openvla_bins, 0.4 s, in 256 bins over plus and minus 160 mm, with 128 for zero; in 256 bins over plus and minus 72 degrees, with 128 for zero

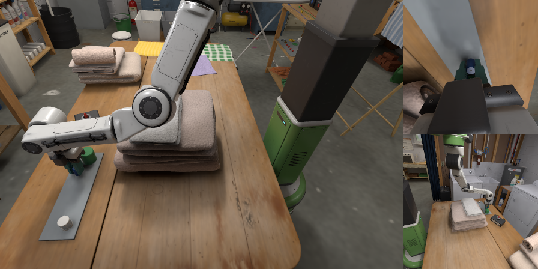R -455 127 786, -5 72 69, -99 -11 4, 21. Base. Camera 693, 5 -72 -69

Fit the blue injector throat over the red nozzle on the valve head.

128 125 125 128 128 128 49 128 128 128
